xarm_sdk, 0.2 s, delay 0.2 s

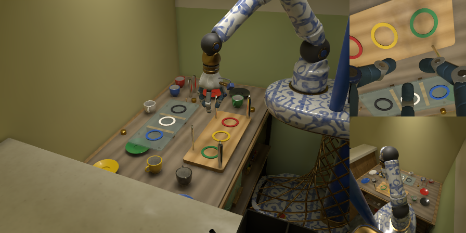R 375 350 218, 3 0 -100, 74 67 2, 36, tips 0 -26 146, 22 13 146, -22 13 147. Base. Camera -20 1330 839, 42 -74 -53, -89 -45 -7
arm.set_servo_cartesian([375.3, 350.2, 217.6, 178.9, 1.0, 132.4])
arm.set_gripper_position(215)
arm.move_thumb(0.0, -26.2, 146.3)
arm.move_index(22.1, 13.3, 146.2)
arm.move_middle(-22.5, 13.0, 146.7)
base.move(0.0, 0.0, 0.0)

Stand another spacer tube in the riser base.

arm.set_servo_cartesian([433.3, 268.0, 211.6, 179.1, 1.2, 132.4])
arm.set_gripper_position(214)
arm.move_thumb(0.0, -26.3, 146.2)
arm.move_index(22.3, 13.3, 146.2)
arm.move_middle(-22.6, 13.4, 146.6)
base.move(-0.1, 0.2, 0.0)
